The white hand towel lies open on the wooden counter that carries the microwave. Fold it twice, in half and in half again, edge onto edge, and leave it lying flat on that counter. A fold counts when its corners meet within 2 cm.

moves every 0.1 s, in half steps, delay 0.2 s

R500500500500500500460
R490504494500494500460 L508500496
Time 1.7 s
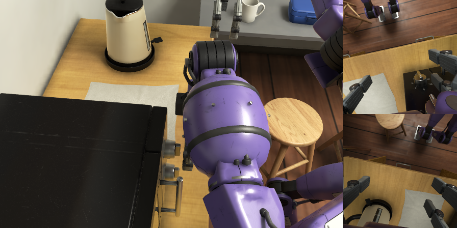C550 R539635453500600500490500401128e603601501 L518650356500600500490500401128e530603274

R473512485500482500460 L519498490
R457522474500470500500 L535496480
R442528467500462500500 L551496470
R431532461500454500460 L554494457
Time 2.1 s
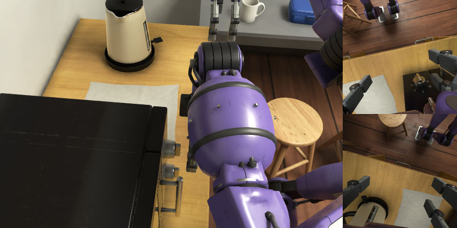C550 R534638450500600500503500400121e597600500 L522650353500600500490500401128e532602271

R422536456500448503465 L546492445
R418538452500446503500 L532494433
R416540451499444502500e419502463 L518494426
R416542451499444502500e421506460 L508492425
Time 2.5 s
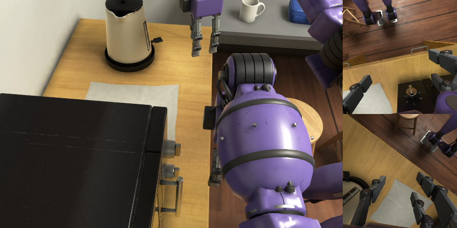C550 R517646440500600500540500408070e579601495 L532648342499600500490500401128e543601259

R415538452500444503500 L503492427
R415540452500442503500 L503494437
R415540452500442503500 L502496454
R415540452500444503500 L499498476
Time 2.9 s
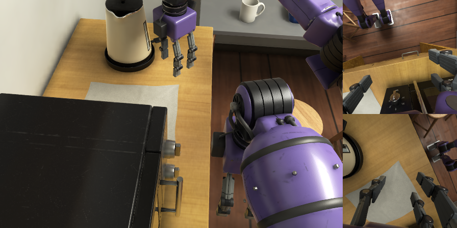C550 R498655430501600500575499434070e561604485 L533647326500600500490500401128e558602247

R415540452500444503500 L499498492
R419538456500448503500e441516440
R430532459499452502500e448514441
R442524467500460503500 Le503494500
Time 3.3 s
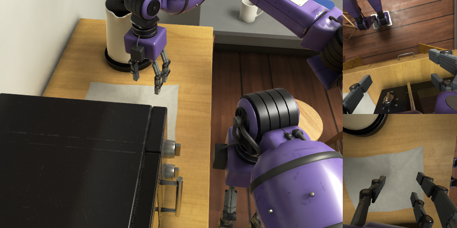C550 R480664420501600500596499471070e545609472 L533646323500600500490500401128e561602245

R452522473500470503500 L500500500
R469510484499480504500
R488508495
R497500500
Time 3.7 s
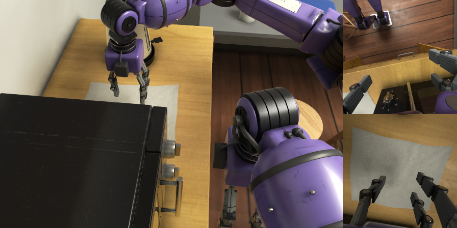C550 R470668414501600500600499495070e538612462 L533646323500600499490499401128e561601245

R500500500500500500500
hold
hold
R500510500
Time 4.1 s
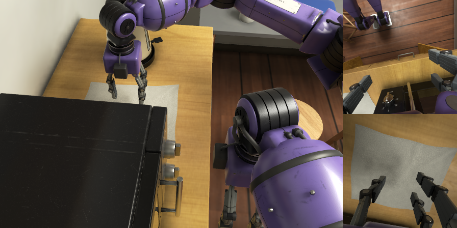C550 R469668413500600500600500496070e538612462 L533646323500600499490499401128e561601245

R500524500
R500538500
R500550500
R501550498
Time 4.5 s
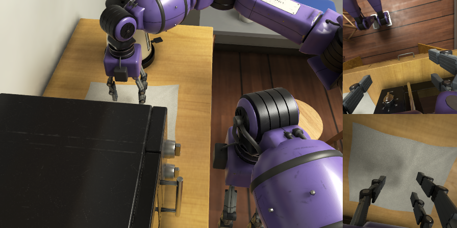C550 R469673413500600500600500495070e538614463 L533646323500600499490499401128e561601245

R500542500
R500532500
R500528500
R500520500
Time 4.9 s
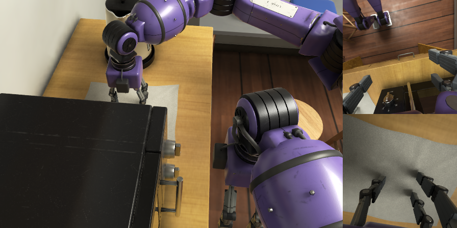C550 R469683413500600500600500495070e537619463 L533646323500600499490499401128e561601245

hold
hold
R502518501
R513516503500502500500
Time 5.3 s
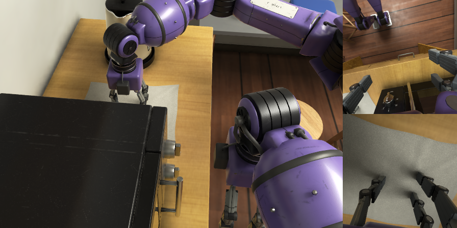C550 R469683413500600500600500495070e537619463 L534646323500600499490499401128e561601245

R526514506500506500500
R541512511501508498500
R548510514500508497500
R544508513500506497500
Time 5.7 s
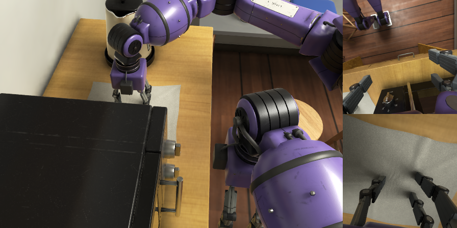C550 R474683414499600500600501492069e540619467 L533646323500600500490500401128e561601245

R534506510500504497500
R520506504
hold
hold
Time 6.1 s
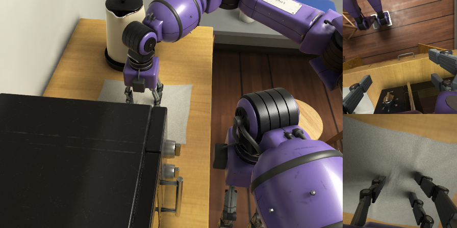C550 R481683416499600500599501489069e544618472 L533646323500600500490500401128e561601245

hold
R502488501
R500468500e501482498
R485444493500494500500e492470485
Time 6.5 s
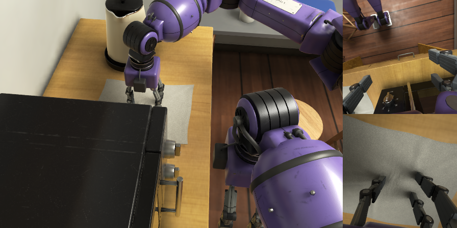C550 R481682416500600500599500489069e544618472 L533646323500600499490499401128e561601245

R469434481500482500500
R443452462500468500500
R420480449500456500500
R410492446502450501500
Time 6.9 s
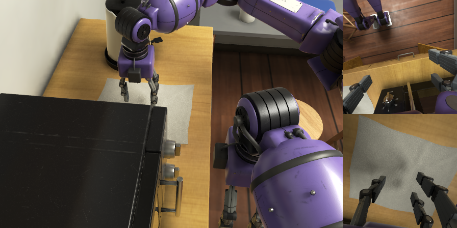C550 R474670412500600499600500502070e539613465 L534646323500600499490499401128e561601245

R411492444502448501500
R414492447502452501500
R419494450500456503500
R437494460500466503500
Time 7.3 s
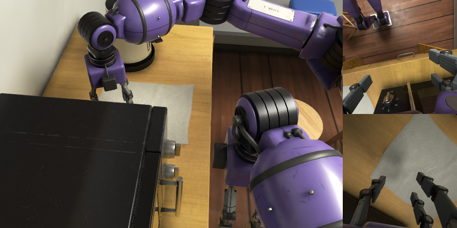C550 R455668400502600500592499539070e528615440 L533646323500600499490499401128e561601245

R458498475502476504500
R479498488502488504500
hold
hold
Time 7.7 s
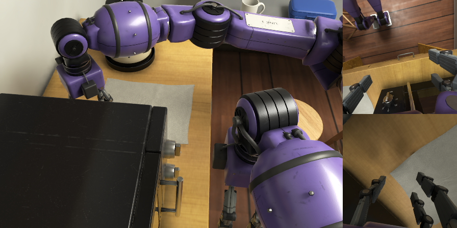C550 R445667394501600500583500556070e524616421 L533646323500600499490499401128e561601245

hold
R497502500500500500500
R497502500500500500479
R498512499
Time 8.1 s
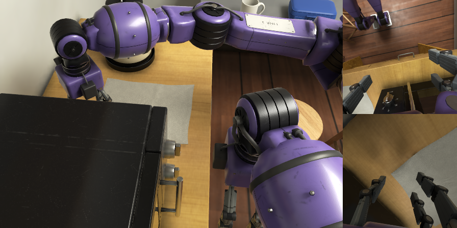C550 R445667394500600500583500556070e524616421 L533646323500600499490499401128e561602245

R497526497
R494542498
R493550496e499520494
R495546496
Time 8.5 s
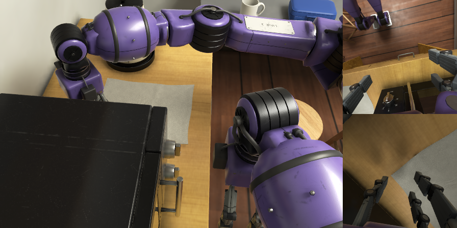C550 R444673394500600500583500556048e523619420 L533646323500600499490499401128e561602245

R498536499
R500530500
R499524502
R500514500
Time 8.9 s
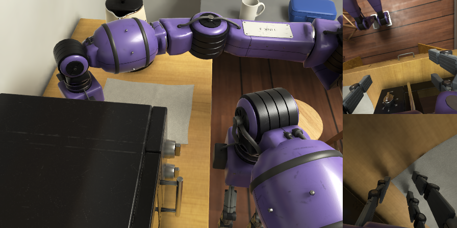C550 R443682393500600500583500556049e523622420 L533646323500600499490499401128e561601245

hold
hold
R503508503500500500490
R506508505500500500490
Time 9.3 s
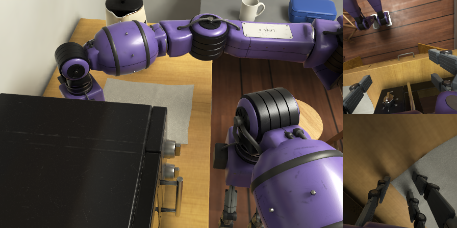C550 R443683393500600500583500556048e523623419 L533646323500600499490499401128e561601245

R511506509500500500490
R515506513
R517506514497500500490
R518506513497500500490
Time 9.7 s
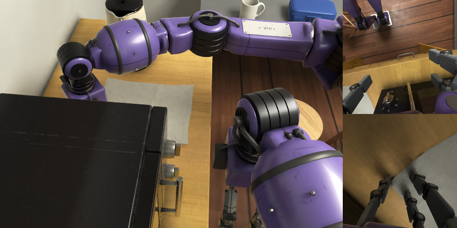C550 R446683395500600501583500556038e524623426 L533646323500600500490500401128e561601245

R517506511500500500490
R512506507500500500490
R506506505500500500490
R503504503500500500491
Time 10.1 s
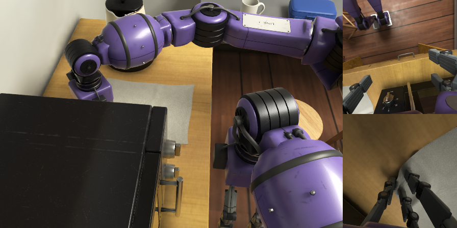C550 R449683397499600500583500556017e525623434 L533646323500600500490500401128e561601245

R502504501500500497493
hold
R498502499500500500495
hold
